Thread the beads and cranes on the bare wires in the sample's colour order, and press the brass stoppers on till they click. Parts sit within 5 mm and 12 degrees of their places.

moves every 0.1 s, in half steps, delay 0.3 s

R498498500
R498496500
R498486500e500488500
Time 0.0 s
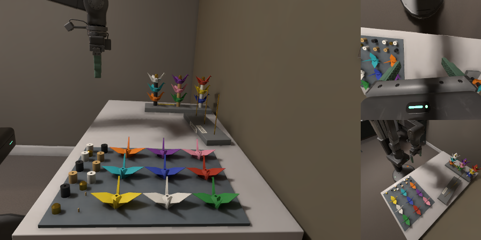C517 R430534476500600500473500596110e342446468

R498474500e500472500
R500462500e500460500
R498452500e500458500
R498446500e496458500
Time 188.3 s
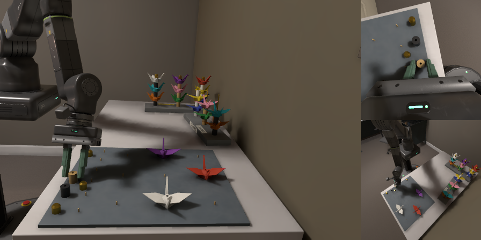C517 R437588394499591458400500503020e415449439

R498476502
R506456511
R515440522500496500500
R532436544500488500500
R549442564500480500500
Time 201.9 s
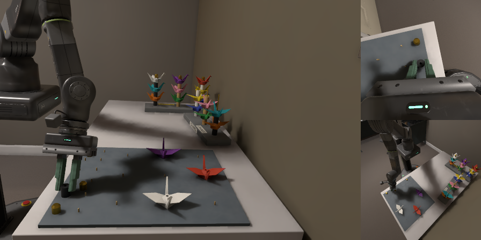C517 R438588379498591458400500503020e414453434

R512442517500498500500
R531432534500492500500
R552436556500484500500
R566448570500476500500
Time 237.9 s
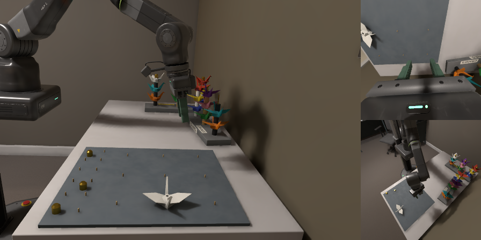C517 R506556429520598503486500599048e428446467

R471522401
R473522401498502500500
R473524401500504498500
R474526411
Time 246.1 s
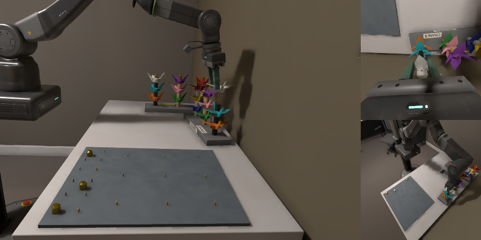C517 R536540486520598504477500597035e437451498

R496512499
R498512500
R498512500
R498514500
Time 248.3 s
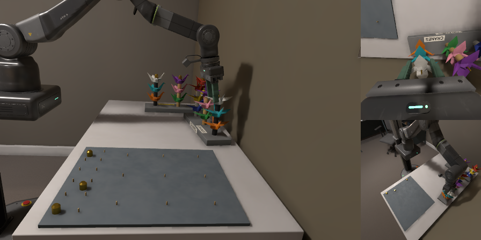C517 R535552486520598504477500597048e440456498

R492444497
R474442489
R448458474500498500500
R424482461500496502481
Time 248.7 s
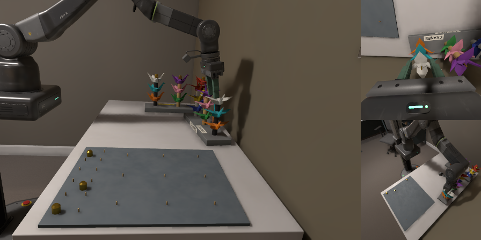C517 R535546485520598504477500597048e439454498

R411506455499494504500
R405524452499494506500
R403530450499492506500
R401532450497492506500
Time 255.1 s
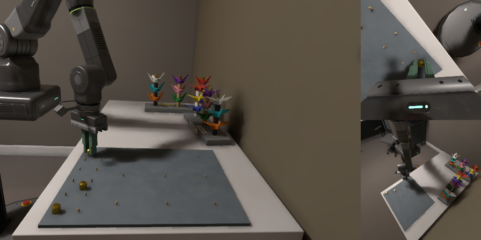C517 R435588433500600500415500553017e421441458

R556448575
R561458579500502498500
R561464583
R561466583502502500500
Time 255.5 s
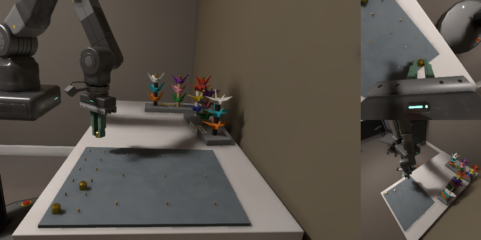C517 R442575441500600500415500553017e416432469

R563466583502502500500
R563466581
R561466581500502500500
R561466583
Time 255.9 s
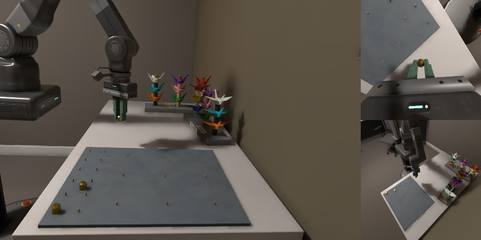C517 R455567459500600500416500554017e415428483

R561466583500502500500
R561466581
R561466581502502498500
R563466581
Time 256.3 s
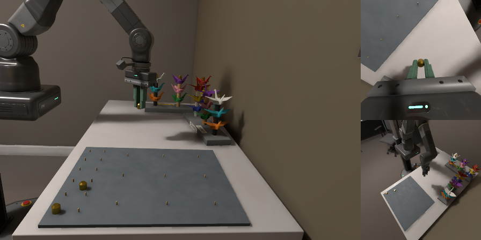C517 R469559476500600499417500555017e416427494

R563466581502502500500
R561466581
R561466581500502500500
R561466581
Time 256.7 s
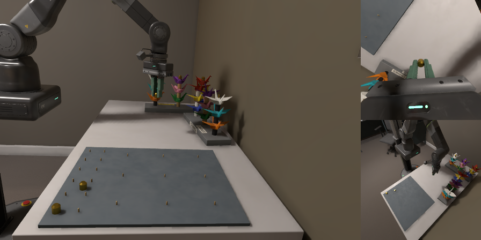C517 R483552494500600500417500556017e417429503

R561468581500502500500
R563466581
R563466581502502498500
R563468581502502498500
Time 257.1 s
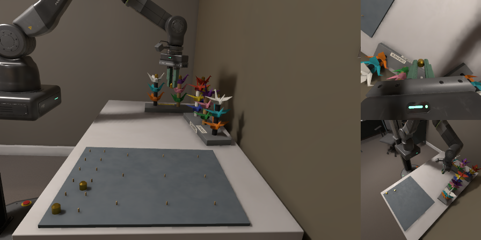C517 R497545511499600500418500558017e421433512

R561472581
R561478581500502500500
R553486570
R546496557
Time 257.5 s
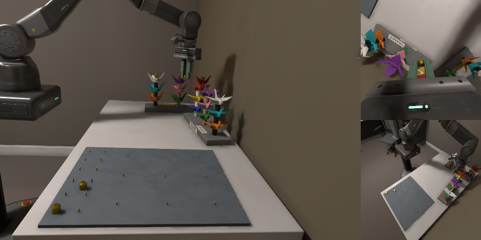C517 R511538529500600500419500559017e426441520

R531504540
R519510526
R507510511
R502508504
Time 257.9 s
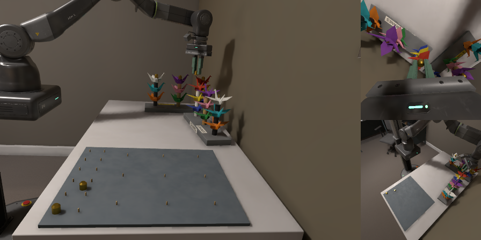C517 R523535544499600499420500559017e434455529

R500504500
hold
hold
hold
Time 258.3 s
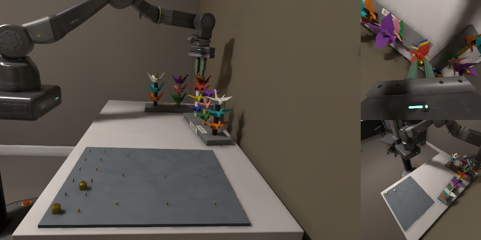C517 R526538548500600500420500560017e436461531

hold
R498498496
R495498495
R495496495
R498496496
hold
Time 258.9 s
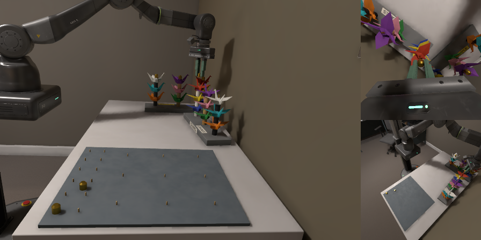C517 R526538548500600500420500559017e436461531

hold
R500506498
R502516498
R502522498
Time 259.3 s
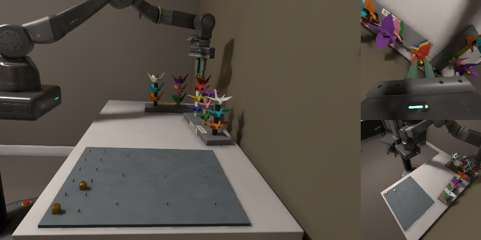C517 R526538548500600500420500559017e436460531

R500522498
R498518498
R498514498
R498512498
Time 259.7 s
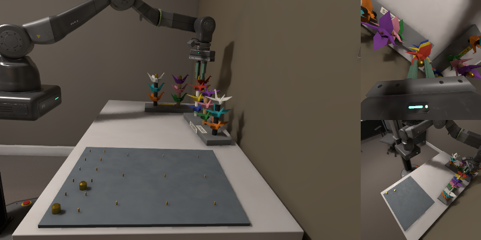C517 R526542548500600500420500559017e437462531

R498512498
R498514498
R498514498
R498512498
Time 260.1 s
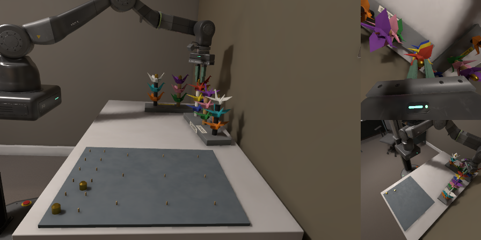C517 R526546548500600500420500559017e438463531

R498512498
R498516498
R498518498
hold
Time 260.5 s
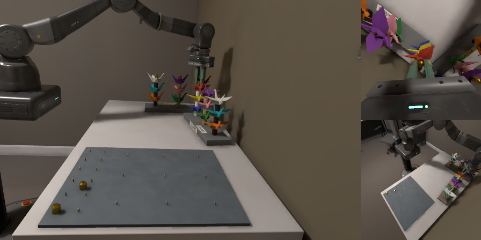C517 R526548548500600500420500559017e438464531

hold
R498522500
hold
R498522498
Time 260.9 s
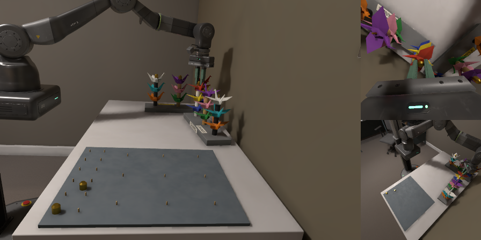C517 R526548548500600500420500559017e438465531

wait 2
R498510498
R498500498
R498498498
R498496498
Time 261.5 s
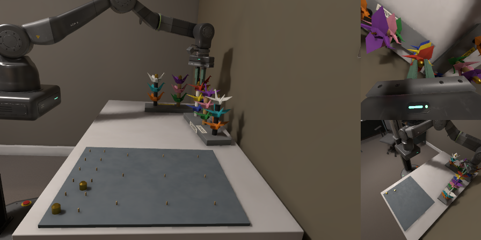C517 R526548548500600500420500559017e438465531

hold
hold
R498496498500500500510
hold
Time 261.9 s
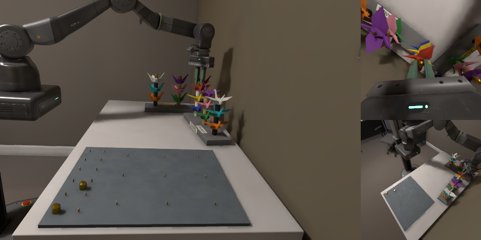C517 R526548548500600500420500559017e438464531

hold
hold
R498498498
hold
R498492498
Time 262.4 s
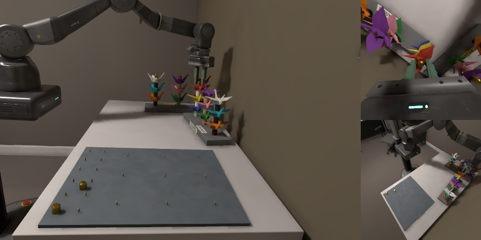C517 R526548548500600500420500559027e438464531

R498482498
R495466491500500500503
R487454477
R474456453
R460474425
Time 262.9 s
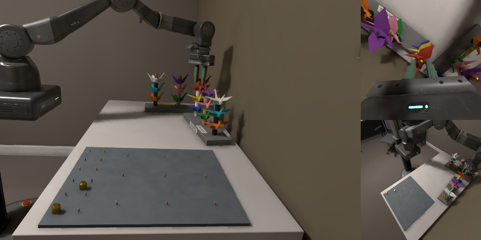C517 R526545548500600500420500559027e438464531

R452494407502498500500
R451508402500496500500
R449516402500496500500
R449520402500496500500
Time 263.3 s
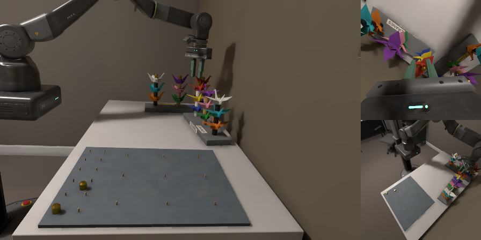C517 R520538536500600500419500559027e433453526

R449520402500496500500
R449520402498496500500
R449520402498496500500
R449520402500496500500
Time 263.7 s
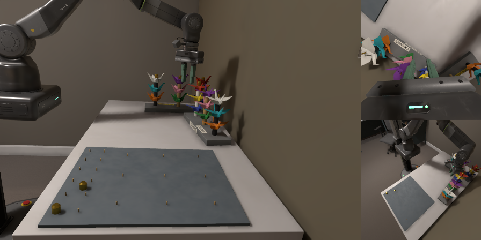C517 R510542515500600500418500557030e428441515

R449520402500496500500
R449520404500496500500
R449520404500496500500
R451520403498496500500
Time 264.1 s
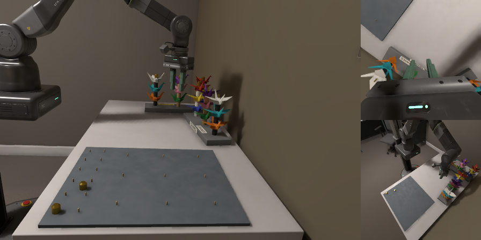C517 R499547493500600500416500554030e424435504

R451518403498496500500
R449520404500496500500
R449520404500496500500
R449520404498496500500
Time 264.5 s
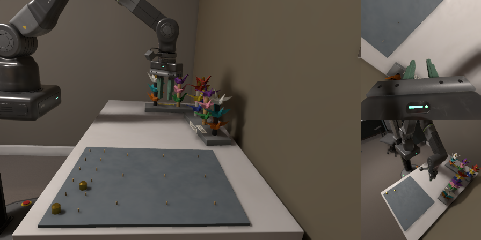C517 R488552473500600500414500551030e421432494

R449520404498496500500
R449520404500496500500
R449520404500496500500
R449520404498496500500
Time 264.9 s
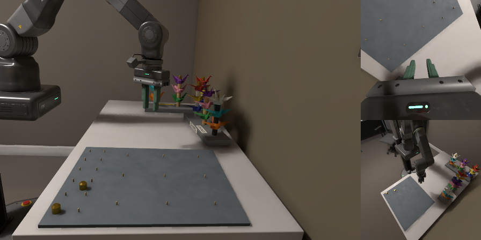C517 R478556451500600500413500549030e419431482

R449520404498496500500
R449520404498496500500
R449520406500496500500
R449518406500496500500
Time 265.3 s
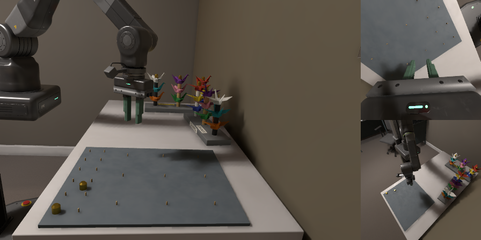C517 R467561430500600500411500546030e418433469

R449520406498496500500
R451522405498496500500
R454522413
R460524427500498500500
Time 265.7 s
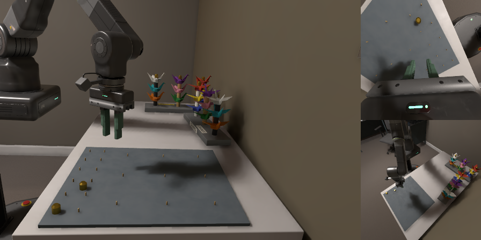C517 R457566409500600501410500543030e415437456

R471524445
R479524464
R489518481
R493514495498500500500
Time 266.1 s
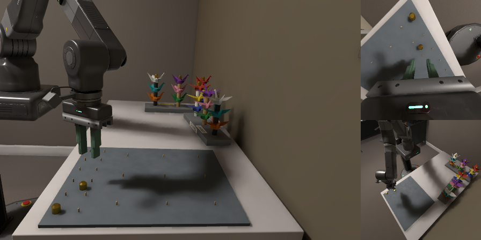C517 R448571392500600501409500541030e412442443

R498506500
R498502502
hold
hold
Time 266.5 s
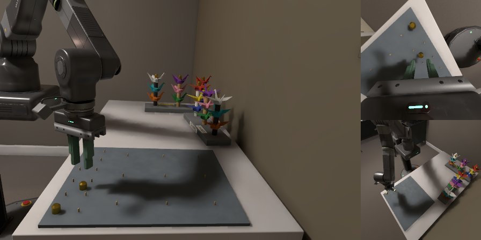C517 R446575388500600500409500541030e412446439

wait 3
R499498504
hold
R499498504
hold
hold
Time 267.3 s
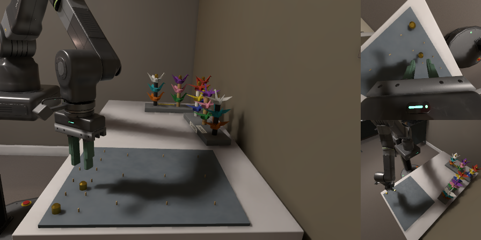C517 R446575388500600500409500541030e413446439

R498506502
R498516500
R500530500
R500540500
R498542502
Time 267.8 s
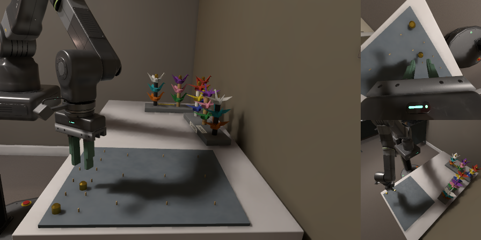C517 R446576388500600500409500541030e413447439

R498538502
R498528502
R498522500
R498514500
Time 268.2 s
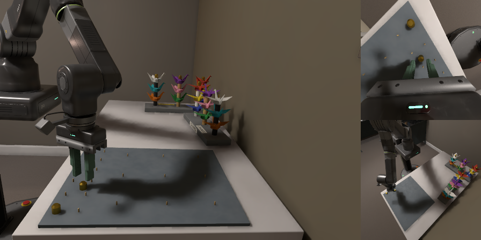C517 R446584388500600500409500541030e416452436

R498508502
hold
hold
hold
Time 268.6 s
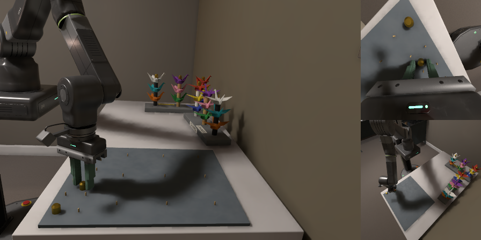C517 R446590388500600500409500541030e417456435

R498498500500500500470
hold
hold
hold
hold
